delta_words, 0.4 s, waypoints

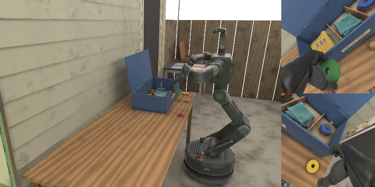R 510 595 2367, 20 98 -7, -92 21 34, 87, tips 15 -4 124, 21 98 125, 4 98 125, -12 98 122, -28 98 106. L 352 606 1932, 17 98 -8, 90 -19 -38, 75, tips 15 -4 125, 21 -93 126, 4 -94 125, -12 -90 121, -27 -91 109. Base. Camera 1572, 0 31 95, 100 -1 0

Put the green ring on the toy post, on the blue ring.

R right 0 close 1t500500500i500500500m500500500r500501500l500500500 L left 36 up 35 away 146 tipaway 1 cw 9 tipleft 2 close 15t499485500i499509501m500504500r500502500l500500500 B500500500
